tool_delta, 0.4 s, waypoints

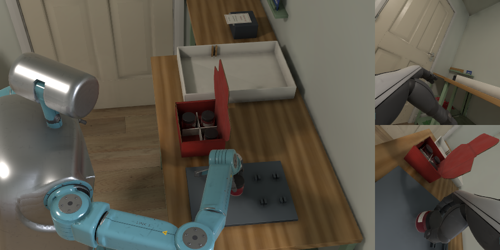R 169 1168 850, 25 96 -12, 23 7 97, 46, tips 15 14 124, 21 75 125, 4 74 125. L -407 1301 1301, 97 21 11, 1 42 -91, 96, tips 15 12 123, 21 -106 124, 4 -106 125. Base. Camera 2049, 1 73 68, 100 -1 0

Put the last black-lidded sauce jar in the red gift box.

R592587405497499490485t500517498i499490498m500494499 L500500500
